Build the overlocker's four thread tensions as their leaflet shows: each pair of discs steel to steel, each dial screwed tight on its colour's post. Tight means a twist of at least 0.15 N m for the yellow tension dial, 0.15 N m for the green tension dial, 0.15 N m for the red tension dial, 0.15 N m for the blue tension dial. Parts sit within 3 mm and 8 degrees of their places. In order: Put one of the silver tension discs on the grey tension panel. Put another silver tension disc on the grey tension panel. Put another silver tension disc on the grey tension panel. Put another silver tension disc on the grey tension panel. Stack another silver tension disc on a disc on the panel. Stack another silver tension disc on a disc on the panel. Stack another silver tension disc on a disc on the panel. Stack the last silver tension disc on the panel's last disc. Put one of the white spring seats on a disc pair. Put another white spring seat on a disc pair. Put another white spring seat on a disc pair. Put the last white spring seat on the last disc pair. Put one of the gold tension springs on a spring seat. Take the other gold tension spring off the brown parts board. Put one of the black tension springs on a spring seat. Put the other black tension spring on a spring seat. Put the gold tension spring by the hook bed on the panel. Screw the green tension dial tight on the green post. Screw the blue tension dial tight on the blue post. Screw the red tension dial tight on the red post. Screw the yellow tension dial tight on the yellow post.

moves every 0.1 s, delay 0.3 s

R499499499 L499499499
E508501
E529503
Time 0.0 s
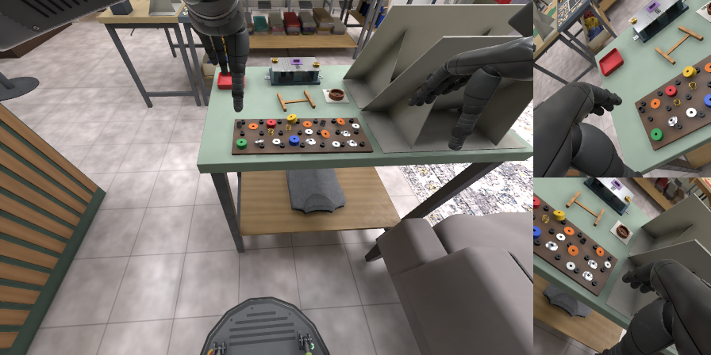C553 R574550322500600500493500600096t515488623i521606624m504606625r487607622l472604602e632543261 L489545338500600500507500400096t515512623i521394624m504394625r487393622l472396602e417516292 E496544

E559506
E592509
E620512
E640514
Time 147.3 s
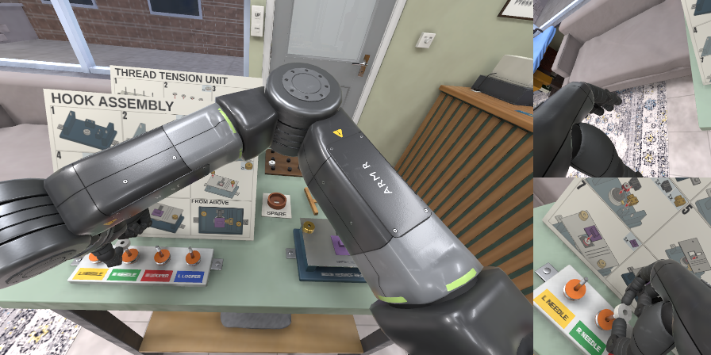C540 R443587300500600500477500597008t518530606i518563608m506544568r490541560l479540555e515524317 L379523260500600500548500412096t515512623i521394624m504394625r487393622l472396602e376532188 E471532

R501514500
R502514499
R502509499
R501504500
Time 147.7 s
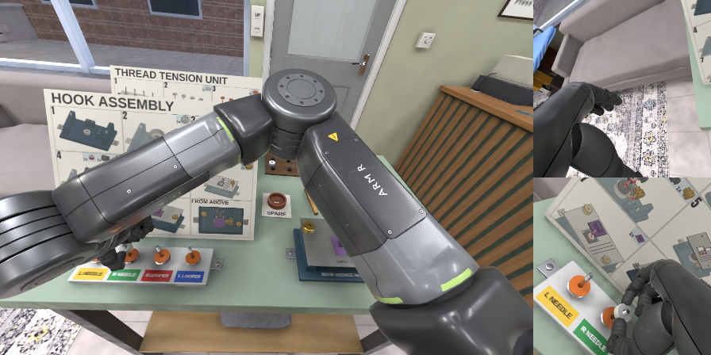C540 R442592300500600500477500597008t518530606i518563608m506544568r490541560l479540555e514526318 L379523260500600500548500412096t515512623i521394624m504394625r487393622l472396602e376532188 E471532

R501502500
hold
hold
R501499500t500501500
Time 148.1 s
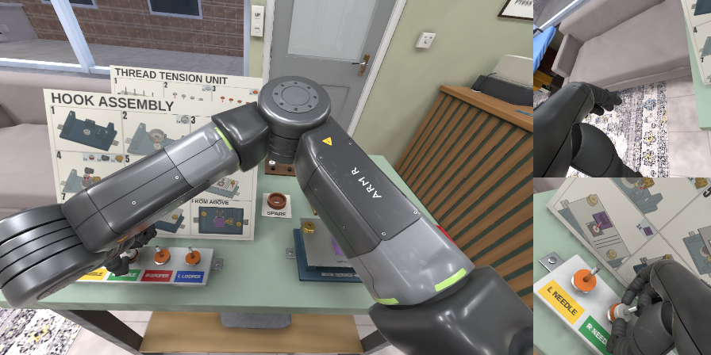C540 R442595300500600500477500597008t518530606i518563608m506544568r490541560l479540555e513528318 L379523260500600500548500412096t515512623i521394624m504394625r487393622l472396602e376532188 E471532

R501498500i500499500
Rt500499500i500501500
R502496500
R502492499t500498500i500502500
R502486499t500497500i500502500
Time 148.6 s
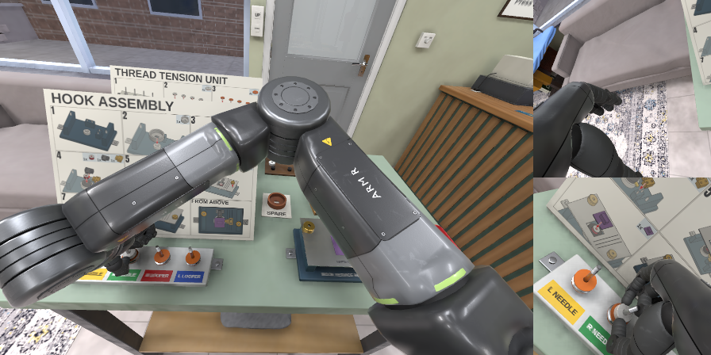C540 R442595300500600500477500597009t518530607i518563608m506544568r490541560l479540555e513528318 L379523260500600500548500412096t515512623i521394624m504394625r487393622l472396602e376532188 E471532

R507478500500501500500t499496500i499504500
R515472501500502500500m500500502r500500502l500500501
R532472501499505500500m500499504l500500502
R547474502499508500500m500499505l500500503
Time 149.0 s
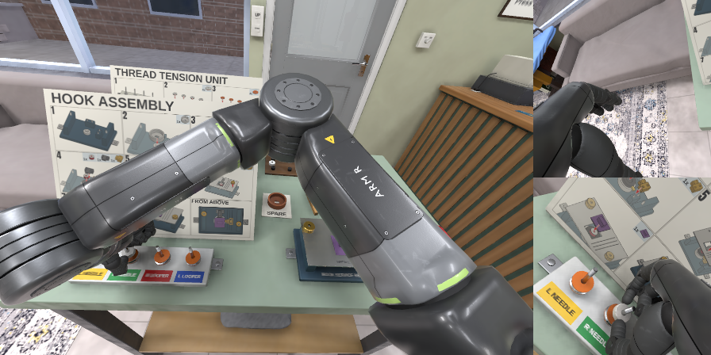C540 R443592300500600500477500597012t518528607i518565608m506544568r490541560l479540555e514526318 L379523260500600500548500412096t515512623i521394624m504394625r487393622l472396602e376532188 E471532

R557475504500510500500r500500502l500500502e542476505
R560476505500510500500m500500503r500500502l500500502e548467498
R561476506500510500500r500500502e554465493
R561477508500510499500r500500502e557472492
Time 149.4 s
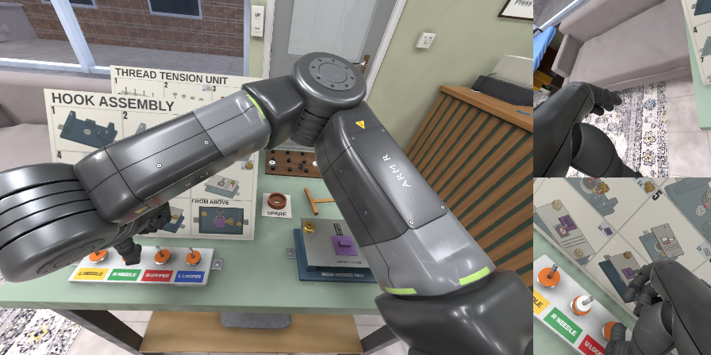C540 R458580301500600500485500599016t517525607i517568608m506543572r490541562l478540557e529517321 L379523260500600500548500412096t515512623i521394624m504394625r487393622l472396602e376532188 E471532

R561480512500510499500l500500501e561486495
R561481517500510499500r500499501e566490491
R561484523499510499500r500499501l501499501e568498488
R559487527499510499500e568510490
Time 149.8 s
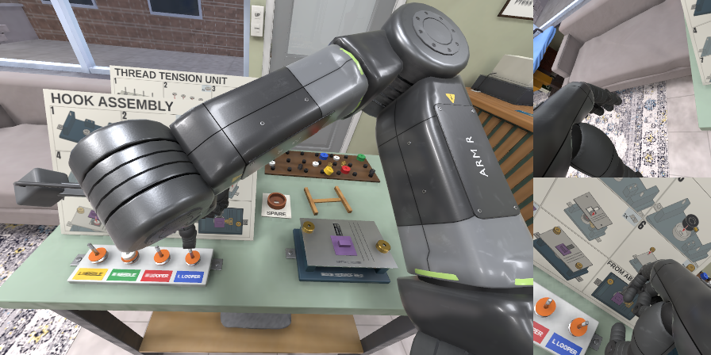C540 R480571304499600500498500600016t517525607i517568608m506543574r490541564l478540558e547507319 L379523260500600500548500412096t515512623i521394624m504394625r487393622l472396602e376532188 E471532

R556492532500510499500e563523493
R553495537500510499500e557530492
R550499542500510499500e551534491
R547503546501510499500e544534490
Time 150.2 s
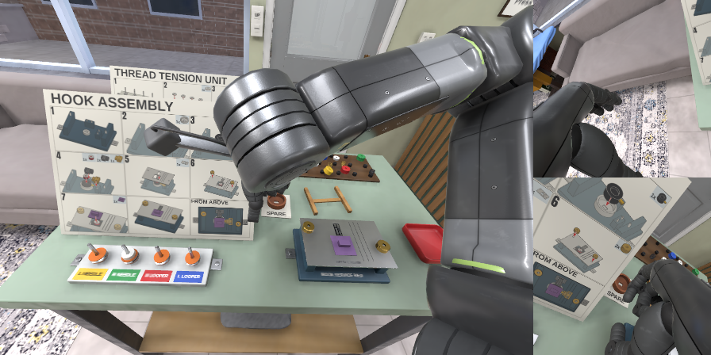C540 R508564315499600500514500599016t517525607i517568608m506543574r490540566l479539560e583510314 L379523260500600500548500412096t515512623i521394624m504394625r487393622l472396602e375532188 E471532

R544507548501510499500
R542509550501510500500
R540512552501510500500
R537514552501510499500
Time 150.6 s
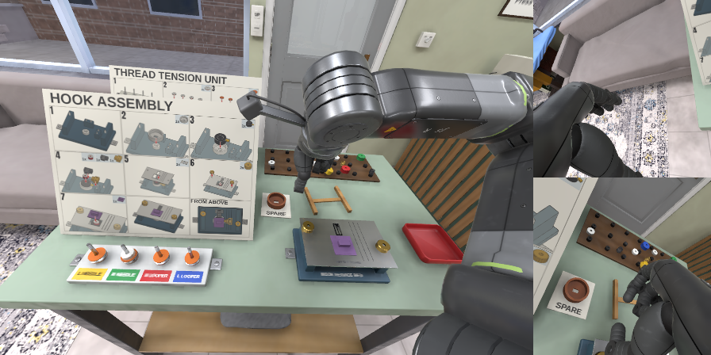C540 R528564332500600499528501596016t517525607i517568608m506543574r490540566l479539560e602524310 L379523260500600500548500412096t515512623i521394624m504394625r487393622l472396602e375532187 E471532

R536516552501510499500
R535518553501510499500
R534519553501510500500
R534520553501510500500
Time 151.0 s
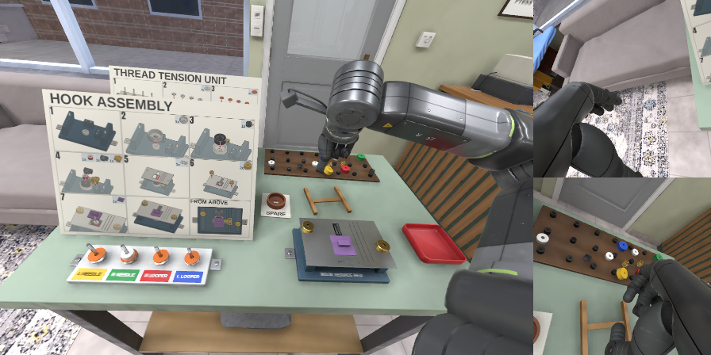C540 R544569354499600499542501591016t517525607i517568608m506543574r490540566l479539560e609535307 L379523260500600500548500412096t515512623i521394624m504394625r487393622l472396602e375532187 E471532

R533521553501510499500
R531522552501510499500e488499511
R530523551501510499500e484498514
R528521546502510499500e482498515
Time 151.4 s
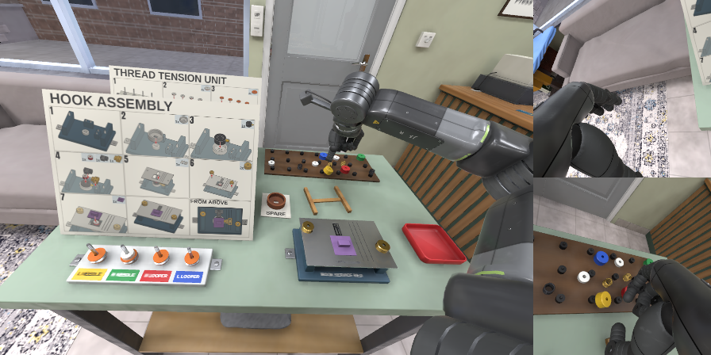C540 R557577374499600499553502585016t517525607i517568608m506543574r490540566l479539560e609538308 L379523260500600500548500412096t515512623i521394624m504394625r487393622l472396602e375532187 E471532

R523520538502510499500
R517517529502510500500
R511516518501509500500
R506512509501508499500
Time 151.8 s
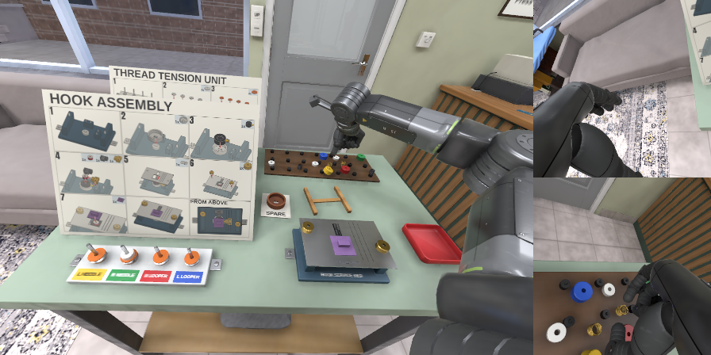C540 R571588397500600499566501575016t517525607i517568608m506543574r490540566l479539560e601538315 L379523260500600500548500412096t515512623i521394624m504394625r487393622l472396602e375532187 E471532

R502506503
hold
hold
hold
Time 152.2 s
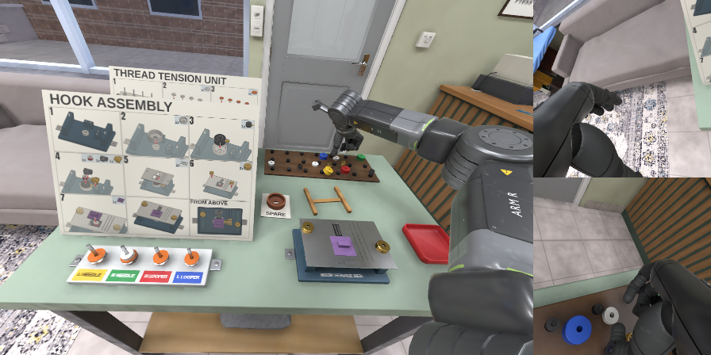C540 R575594404500600499575501566016t517525607i517568608m506543574r490540566l479539560e596539318 L379524260500600500548500412096t515512623i521394624m504394625r487393622l472396602e375532187 E471532

hold
R499499499
R498499499
hold
hold
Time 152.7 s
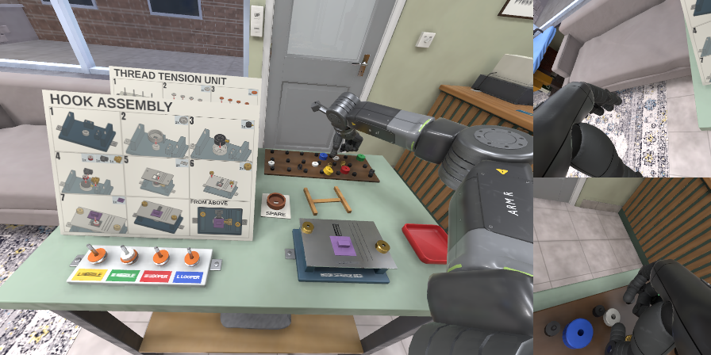C540 R575595404500600500575500566016t517525607i517568608m506543574r490540566l479539560e596539318 L379524260500600500548500412096t515512623i521394624m504394625r487393622l472396602e375532187 E471532

hold
R500505499
R500511499500501501500
R500512499
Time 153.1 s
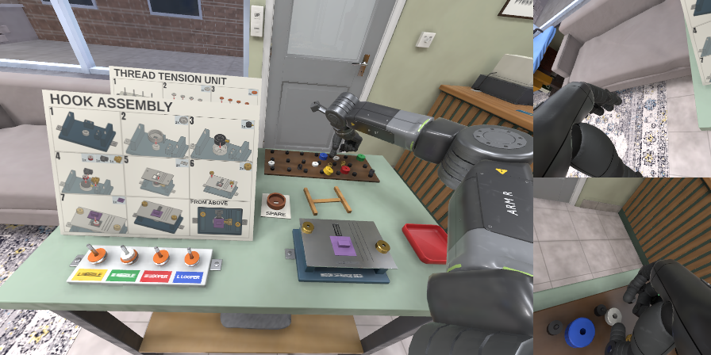C540 R575595404500600500575500566016t517525607i517568608m506543574r490540566l479539560e596539318 L379524260500600500548500412096t515512623i521394624m504394625r487393622l472396602e375532187 E471532

R500510500
R500507500
R500503499
hold
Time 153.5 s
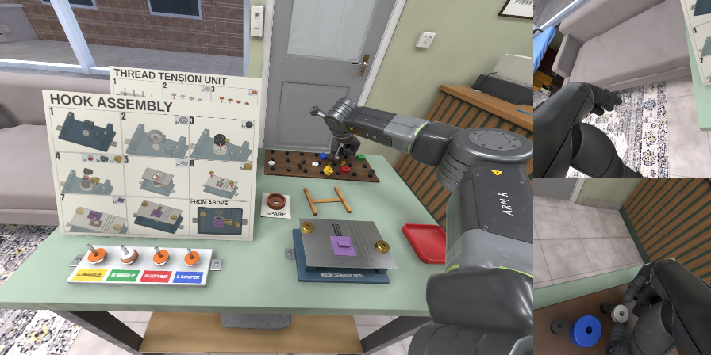C540 R575599404499600500576501565016t517525607i517568608m506543574r490540566l479539560e596540319 L379524260500600500548500412096t515512623i521394624m504394625r487393622l472396602e375532187 E471532

hold
R501501499t501503500i501497500
Rt501505500i501495500
hold
Rt500503500i500495500
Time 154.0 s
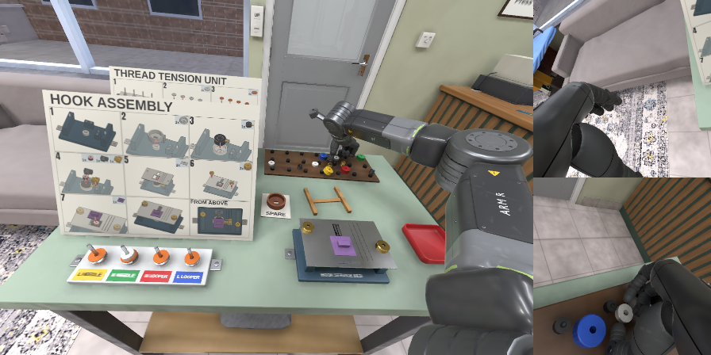C540 R574601404499600500576500565016t517525607i517569608m506543574r490540566l479539560e596541319 L379524260500600500548500412096t515512623i521394624m504394625r487393622l472396602e375532187 E471532

Ri500495500
R499500498t500502499
Rt500499499i500499500
Rt500500499i500498499m500500497r500500497l500500498
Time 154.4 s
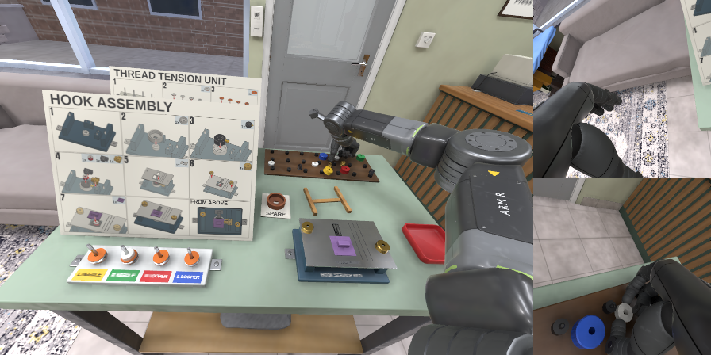C540 R575601404499600500576500565010t518529607i518565608m506543574r490540566l479539560e596541319 L379524260500600500548500412096t515512623i521394624m504394625r487393622l472396602e375532187 E471532

R500499499l500500497
R500496499t501503499i501496499m500500497r500500497
R499490498500499500500m500500497r500500497l501500497
R496481494501497500500m500500497r500500497
